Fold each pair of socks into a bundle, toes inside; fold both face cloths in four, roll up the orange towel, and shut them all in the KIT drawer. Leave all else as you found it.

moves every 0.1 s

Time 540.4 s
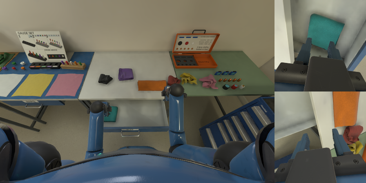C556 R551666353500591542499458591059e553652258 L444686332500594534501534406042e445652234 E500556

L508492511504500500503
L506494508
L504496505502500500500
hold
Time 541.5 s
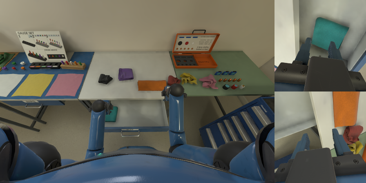C556 R551666353500591542499458591059e553652258 L446684334500593538501538407045e445652236 E500556

hold
B502500500
B509500500
B516500501
B517500501
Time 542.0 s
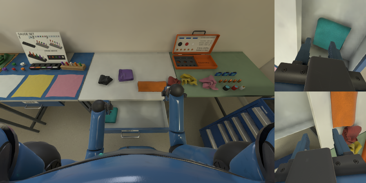C556 R551666353500590543499457590059e553652259 L446684335500592538501538408045e445653237 E500556

B511499500
hold
hold
hold
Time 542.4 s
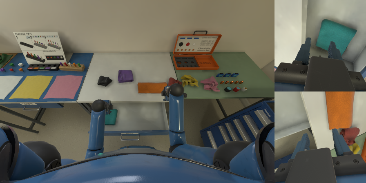C556 R551667352500591542499458591059e552652257 L445684334500593537501537407045e445652235 E500556

hold
hold
hold
hold
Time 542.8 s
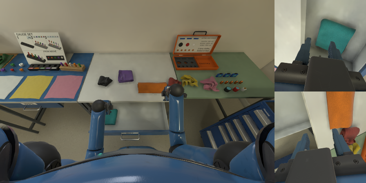C556 R551666353500591542499458591059e553652258 L446684334500593538501538407045e445652236 E500556

hold
hold
hold
hold
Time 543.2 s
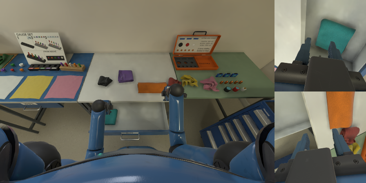C556 R551666353500591542499458591059e553652258 L446684335500593538501538407045e445652236 E500556

R500500501e500504503 L500499501e500504502
R500499500e500508505 Le500509503
Re500511507 Le500513505
Re500514509 Le500516506
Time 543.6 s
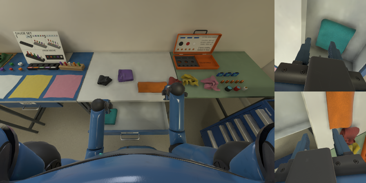C556 R551663353500591542499458591059e553651260 L446680334500593538501538407045e445653237 E500556

Re500516511 Le500518507
Re500516512 Le500519508
Re500516513 Le500519509
Re500515513 L500500500e500518509
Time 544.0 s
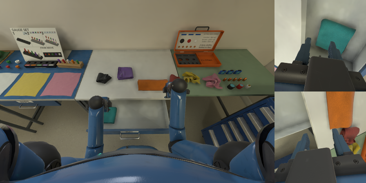C556 R551656353500591542499458591059e552652265 L446673334500593538501538407045e445654240 E500556

R500500500e500513511 L500500500e500516509
Re500510509 Le500513507
R500500500e500507506 Le500509505
R500501500e500504503 L500501500
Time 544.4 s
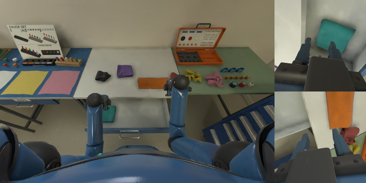C556 R551649353500591542499458591059e552650269 L446667334500593538501538407045e445653243 E500556

hold
hold
hold
L502498502
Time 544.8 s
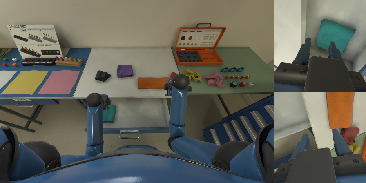C556 R551649353500591542499458591059e552649269 L446667335500593538501538407045e445653244 E500556

L504496506
L507493513
L510490519501500500503
L513487525
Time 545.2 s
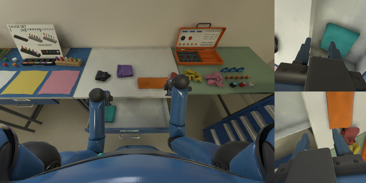C556 R551649353500591542499458591059e552649269 L448663340499592538501538408045e445653250 E500556

L515486529501500500504
L515488531502500500500
L515491532
L514494532
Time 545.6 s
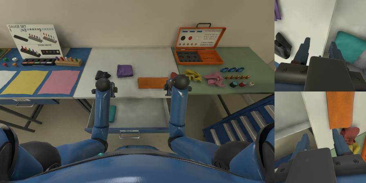C556 R551649353500591542499458591059e552649269 L456658355499592540501540408049e448650265 E500556

L513497532499501499503
L512499532498501499500
L511499533498500500500
L511500533497500500500
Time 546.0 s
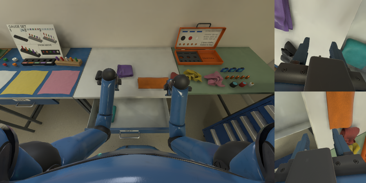C556 R551649353500591542499458591059e552649269 L461658370500593537500537407052e450645279 E500556

L512500533497500500504
L511500533497500500500
L510500533497500500500
L509500534497500500500
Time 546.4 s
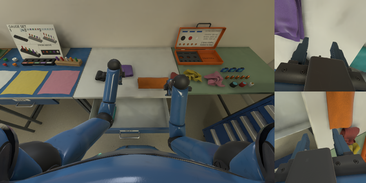C556 R551649353500591542499458591059e552649269 L466658385500595531500531405056e454638294 E500556

L509501534498500500503
L508501530498500500500
L506500524498500500500
L504500517
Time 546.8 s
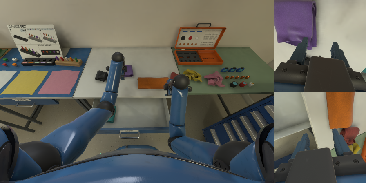C556 R551649353500591542499458591059e552649269 L469659397500596528500528404059e456628305 E500556

L502500510
L501500505500500500500
hold
hold
hold
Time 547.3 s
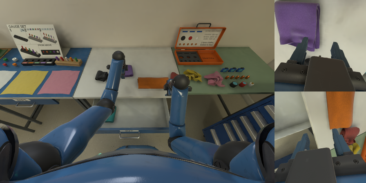C556 R551649353500591542499458591059e552649269 L469659400500596527500527404059e456625308 E500556

L500500501
L501501504499499500500
L503503507499497500500
L505504510499497499496
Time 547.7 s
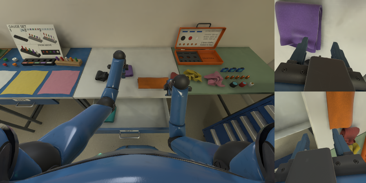C556 R551649353500591542499458591059e552649269 L470660401499596526502526404059e457624310 E500556

L506505510498497499500
L505506510498496500494
L503507508498496500500
L502508507498496500500
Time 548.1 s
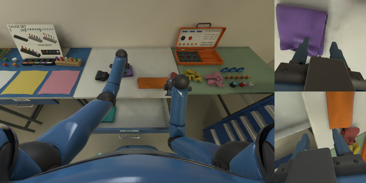C556 R551649353500591542499458591059e552649269 L472663406498597523509523403053e458618314 E500556

L501509506
L501509504499499500500
L500510503
L499511503
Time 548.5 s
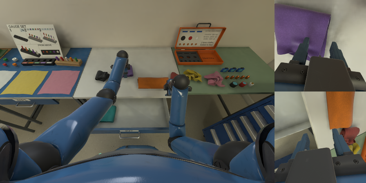C556 R551649353500591542499458591059e552649269 L472667408498598521510521403053e459614317 E500556

L499512503
L500511502
L500509501
L500506500
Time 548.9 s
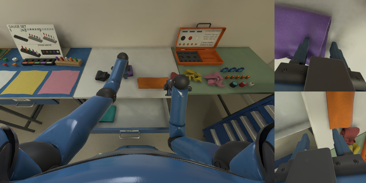C556 R551649353500591542499458591059e552649269 L472672409498598521510522403053e459613318 E500556

hold
hold
hold
L500504500500500500497
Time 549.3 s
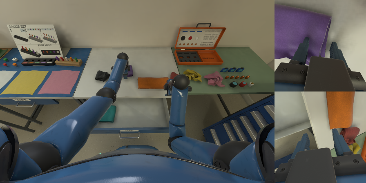C556 R551649353500591542499458591059e552649269 L472672409498598522510522403053e459613318 E500556

L499504501501500500493
L499504502502500500500
L499504503503500500493
L500503503503500500500
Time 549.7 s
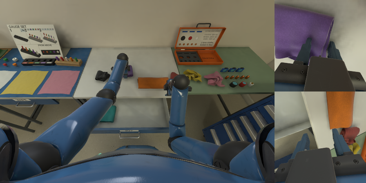C556 R551649353500591542499458591059e552649269 L472672410498597525510525404043e459614317 E500556

L500503502503500501494
L499504503503500501500
L499503502502500500496
L499503503503500500500
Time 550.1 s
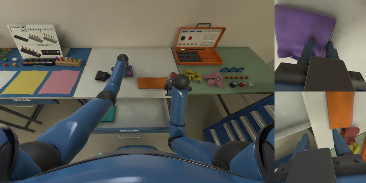C556 R551649353500591542499458591059e552649269 L472672411497596529510529405034e459616316 E500556

L499503503503500500496
L500503502502500500500
L499503501502500500495
L499503502503500501500
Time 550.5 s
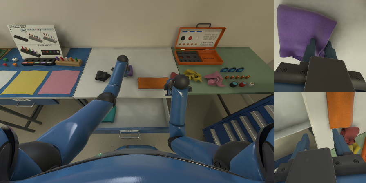C556 R551649353500591542499458591059e552649269 L472672412497594533510533406026e459618314 E500556

L499502502503500501493
L500502502502500500500
L499503502502500500490
L499501503502500500490
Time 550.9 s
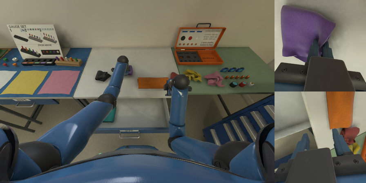C556 R551649353500591542499458591059e552649269 L472671413496593537510537408013e459620313 E500556

L499501503501500500494
L499501503500500500494
L499502503500500501495
L499502502500500501495
